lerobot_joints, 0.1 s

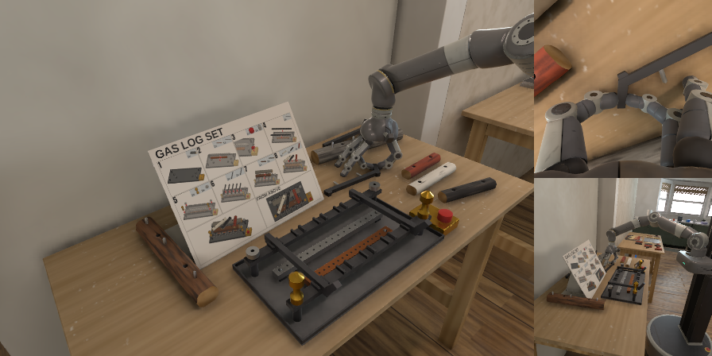R joints 47 70 38 60 -56 77 -76, 672 -312 6, -4 12 -99, 76 65 5, 9, tips 0 -19 158, 30 104 172, 0 13 160, -30 113 166. Torso joints 755. Base. Camera 242 673 644, 57 -62 -54, -76 -65 -6
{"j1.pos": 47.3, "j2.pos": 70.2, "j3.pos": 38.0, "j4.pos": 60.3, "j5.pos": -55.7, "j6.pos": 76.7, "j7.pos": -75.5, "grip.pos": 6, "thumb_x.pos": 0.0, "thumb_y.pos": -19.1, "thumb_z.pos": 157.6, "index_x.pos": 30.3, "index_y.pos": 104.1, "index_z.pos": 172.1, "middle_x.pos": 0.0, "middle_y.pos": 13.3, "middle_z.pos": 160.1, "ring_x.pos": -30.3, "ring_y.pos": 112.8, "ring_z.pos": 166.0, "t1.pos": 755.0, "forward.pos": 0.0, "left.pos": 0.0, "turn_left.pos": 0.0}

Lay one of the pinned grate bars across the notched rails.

{"j1.pos": 49.0, "j2.pos": 70.4, "j3.pos": 39.6, "j4.pos": 60.2, "j5.pos": -54.3, "j6.pos": 77.2, "j7.pos": -78.9, "grip.pos": 0, "thumb_x.pos": 0.0, "thumb_y.pos": -13.8, "thumb_z.pos": 155.2, "index_x.pos": 30.3, "index_y.pos": 99.7, "index_z.pos": 174.6, "middle_x.pos": 0.0, "middle_y.pos": 3.3, "middle_z.pos": 155.1, "ring_x.pos": -30.3, "ring_y.pos": 104.9, "ring_z.pos": 170.9, "t1.pos": 755.1, "forward.pos": 0.0, "left.pos": 0.0, "turn_left.pos": 0.0}
